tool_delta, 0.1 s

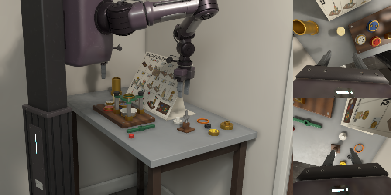R 176 475 1653, 0 100 0, 59 0 81, 48. L -225 468 1974, 0 100 0, 9 0 -100, 70. Base. Camera 630, 0 29 96, 100 -2 0

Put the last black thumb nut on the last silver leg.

R456516521499500492500 L500500500 B500500500
